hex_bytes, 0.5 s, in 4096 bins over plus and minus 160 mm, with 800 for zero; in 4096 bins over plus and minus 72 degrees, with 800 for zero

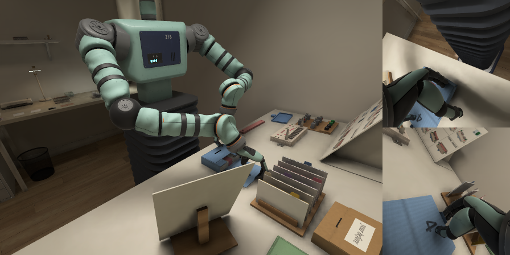R 186 405 489, 4 100 -2, 93 -5 -37, 25, tips 12 22 104, 18 61 106, 4 59 105. L 128 360 670, 41 90 18, 81 -44 39, 60, tips 13 -3 104, 18 -76 105, 4 -75 105. Base. Camera 422, -2 41 91, 100 6 0

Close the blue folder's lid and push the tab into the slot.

8367938087EC800802AB18017F17FA8007EF7FF8008008008017FC7FD800800800384800800800800800800800800800800800800
